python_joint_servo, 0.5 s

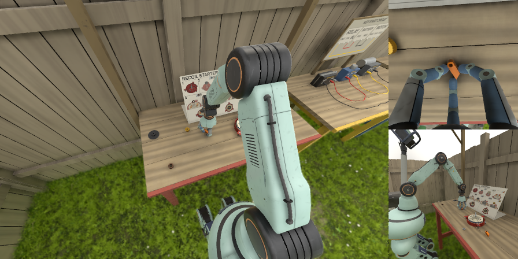R joints 5 35 104 2 32 117, 475 -41 817, 1 0 -100, -54 -84 -1, 24, tips 0 -19 147, 17 10 147, -18 11 146. Torso joints 253. Base. Camera 44 187 1492, 56 -19 -81, -32 -95 0
arm.servo_j([0.082, 0.612, 1.809, 0.031, 0.555, 2.035])
arm.gripper.move(0.024)
arm.move_thumb(0.000, -0.019, 0.147)
arm.move_index(0.017, 0.010, 0.147)
arm.move_middle(-0.018, 0.011, 0.146)
torso.move(0.253)
base.move(0.000, 0.000, 0.000)

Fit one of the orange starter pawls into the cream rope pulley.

arm.servo_j([0.082, 0.610, 1.809, 0.031, 0.556, 2.036])
arm.gripper.move(0.004)
arm.move_thumb(0.000, -0.012, 0.145)
arm.move_index(0.011, 0.006, 0.144)
arm.move_middle(-0.012, 0.007, 0.145)
